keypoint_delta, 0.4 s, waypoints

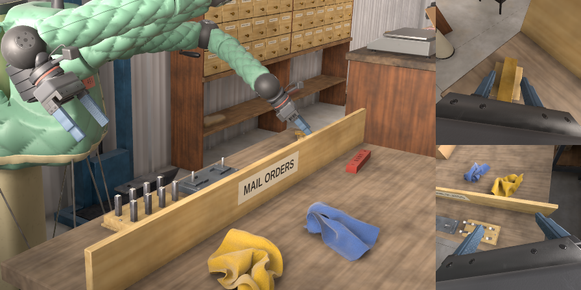R -253 369 1187, 65 74 -17, -21 -3 -98, 110. L 321 620 2011, 70 72 -4, -5 0 -100, 54. Base. Camera 653, 1 32 95, 100 -2 0

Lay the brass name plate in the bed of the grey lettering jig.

R500500500 L501499501503501553497501445 B500500500
